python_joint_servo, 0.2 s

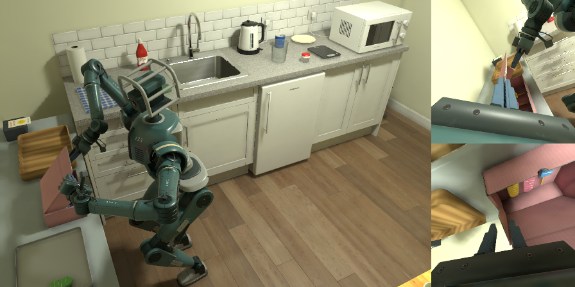R joints 149 17 -122 131 -102 63 122, 423 -60 975, 76 -2 -65, 11 99 9, 28. L joints 117 71 -114 108 1 49 52, 438 155 1039, 11 -99 -12, -74 0 -67, 2. Torso joints 244. Base. Camera 390 1397 2000, -35 -73 -59, -90 44 0
right.servo_j([2.597, 0.299, -2.126, 2.278, -1.777, 1.108, 2.124])
right.gripper.move(0.028)
left.servo_j([2.044, 1.241, -1.993, 1.885, 0.012, 0.855, 0.909])
left.gripper.move(0.002)
torso.move(0.244)
base.move(0.000, 0.000, 0.000)

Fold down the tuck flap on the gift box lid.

right.servo_j([2.588, 0.510, -2.131, 2.274, -1.636, 1.006, 1.700])
right.gripper.move(0.035)
left.servo_j([2.015, 1.262, -1.971, 1.908, 0.014, 0.836, 0.797])
left.gripper.move(0.000)
torso.move(0.243)
